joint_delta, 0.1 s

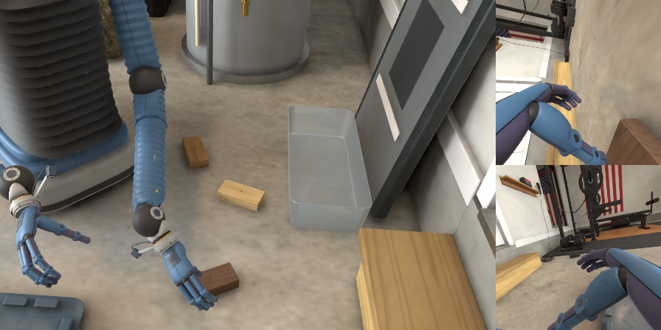R joints 25 41 -38 111 -43 -52 145, 719 -262 308, 77 39 -50, 55 -80 22, 116, tips 15 -27 139, 23 111 142, 6 111 142, -11 112 137. L joints 45 0 -41 61 -41 -45 27, 852 5 94, 38 48 -79, -88 45 -15, 102, tips 15 17 141, 23 -100 142, 6 -100 142, -10 -100 137. Torso joints 62. Camera 1478 -483 1191, -54 54 -64, 67 74 5

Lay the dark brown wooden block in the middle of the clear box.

L496503500507501499499496t500498500i500502500m500501500r500503500
